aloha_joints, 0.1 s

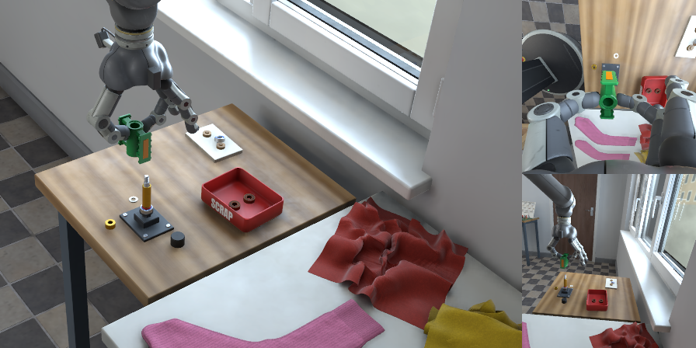R joints -3 15 -17 115 -10 60 -6, 516 -92 189, 1 0 -100, 90 -44 1, 23, tips 0 -26 157, 30 102 174, 0 20 160, -30 96 176. Torso joints 669. Base. Camera -487 -713 1007, 74 29 -60, 42 -91 8
[-0.057, 0.254, -0.289, 2.002, -0.183, 1.041, -0.111, 0.15, 0.000, -0.026, 0.157, 0.030, 0.102, 0.174, 0.000, 0.020, 0.160, -0.030, 0.096, 0.176, 0.669, 0.000, 0.000, 0.000]

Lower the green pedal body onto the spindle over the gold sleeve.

[-0.027, 0.261, -0.300, 1.988, -0.188, 1.059, -0.156, 0.05, 0.000, -0.019, 0.154, 0.030, 0.100, 0.174, 0.000, 0.009, 0.155, -0.030, 0.094, 0.176, 0.669, 0.000, 0.000, 0.000]
